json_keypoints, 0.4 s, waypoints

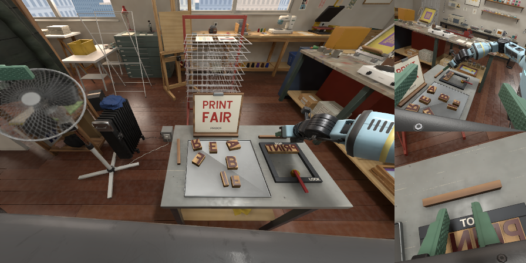R 588 -382 80, 60 1 -80, 2 -100 1, 31. L 275 291 456, 36 -93 -7, -93 -36 -1, 110. Base. Camera 123 5 543, 71 4 -71, 6 -100 0
{"right": {"points": [515.8, -383.2, 175.1, 587.8, -356.6, 79.4, 589.0, -407.8, 79.7]}, "left": {"points": [232.6, 403.0, 464.1, 214.5, 268.0, 455.3, 336.0, 314.2, 456.7]}, "base": [0.0, 0.0, 0.000]}

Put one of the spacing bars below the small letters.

{"right": {"points": [536.0, -362.3, 174.1, 612.8, -370.5, 78.8, 591.4, -417.0, 79.3]}, "left": {"points": [232.5, 402.9, 464.2, 214.4, 268.0, 455.4, 335.9, 314.2, 456.8]}, "base": [0.0, -0.2, 0.000]}
